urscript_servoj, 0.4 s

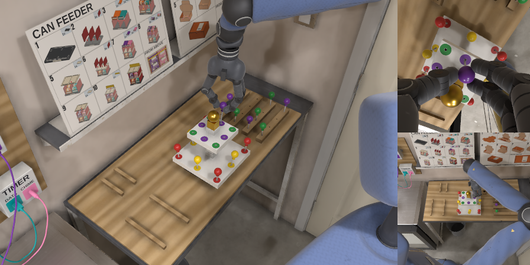R joints 126 23 -113 106 -71 30 -62, 715 -32 271, -1 4 -100, -59 -81 -3, 13, tips 0 -18 176, 15 19 178, -15 16 178. Torso joints 680. Base. Camera -127 400 1091, 65 -27 -71, -38 -93 1
servoj([2.2046, 0.4053, -1.9744, 1.8533, -1.2323, 0.5281, -1.0822])
rq_move(234)
set_thumb([0.000, -0.018, 0.176])
set_index([0.015, 0.019, 0.178])
set_middle([-0.015, 0.016, 0.178])
set_torso([0.680])
set_base([0.000, 0.000, 0.0000])

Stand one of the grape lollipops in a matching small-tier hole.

servoj([2.1940, 0.4065, -1.9752, 1.8599, -1.2267, 0.5155, -1.0758])
rq_move(255)
set_thumb([0.000, -0.006, 0.171])
set_index([0.015, 0.009, 0.175])
set_middle([-0.015, 0.006, 0.175])
set_base([0.000, 0.000, 0.0001])
